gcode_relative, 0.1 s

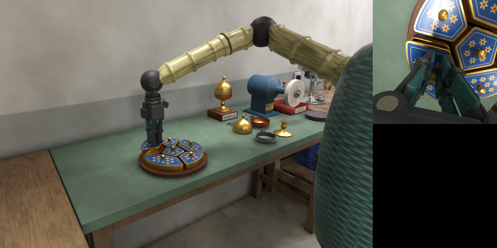R 803 3 88, 1 0 -100, -97 25 -1, 13. Base. Camera 94 673 499, 59 -73 -34, -78 -63 -1

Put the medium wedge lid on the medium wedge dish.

G91 G1 X0.0 Y0.3 Z-2.6 A0.0 B0.0 C0.0 S0.5
